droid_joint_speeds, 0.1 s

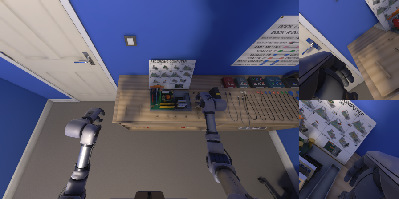R joints 12 20 84 21 -57 -2, 554 -405 159, 4 1 -100, 100 0 4, 20, tips 15 30 124, 22 65 125, 5 64 125, -11 40 66, -27 38 59. L joints -15 20 130 12 -77 15, 391 331 247, 0 0 -100, -100 -3 0, 21, tips 15 -29 125, 22 -65 125, 5 -64 125, -11 -40 66, -27 -37 59. Torso joints 776. Base. Head 0 66. Camera 220 0 926, 41 0 -91, 0 -100 0

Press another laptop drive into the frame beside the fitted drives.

[-0.01, 0.43, -0.20, 0.52, 0.16, -0.17, 0.80, 0.000, 0.000, 0.000, 0.000, 0.000, 0.000, 0.000, 0.000, 0.000, 0.000, 0.000, 0.000, 0.000, 0.000, 0.000, 0.00, 0.00, 0.00, 0.00, 0.00, 0.00, 0.79, 0.000, 0.000, 0.000, 0.000, 0.000, 0.000, 0.000, 0.000, 0.000, 0.000, 0.000, 0.000, 0.000, 0.000, 0.000, 0.000, 0.000, 0.000, 0.00, 0.00, 0.00]
